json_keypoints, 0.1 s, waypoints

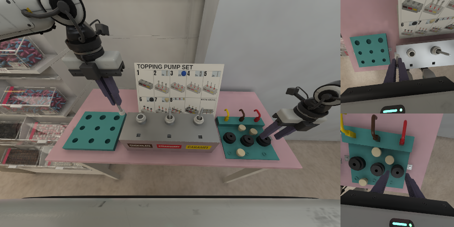R 383 -457 45, 0 0 -100, -3 -100 0, 56. L 435 198 218, 1 1 -100, 1 -100 -1, 9. Base. Head 0 52. Camera 145 0 516, 61 0 -79, 0 -100 0
{"right": {"points": [383.1, -457.1, 164.6, 384.0, -419.2, 44.7, 381.4, -494.9, 44.6]}, "left": {"points": [434.3, 197.3, 338.4, 435.1, 183.8, 218.3, 434.7, 212.4, 218.5]}, "base": [0.0, 0.0, 0.000], "head": [0.001, 0.909]}

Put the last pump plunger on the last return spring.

{"right": {"points": [383.3, -457.2, 164.4, 384.4, -419.2, 44.5, 381.5, -494.9, 44.4]}, "left": {"points": [433.0, 170.6, 345.6, 434.1, 161.2, 225.6, 433.2, 181.2, 225.7]}, "base": [-0.7, 0.1, 0.000], "head": [0.016, 0.905]}
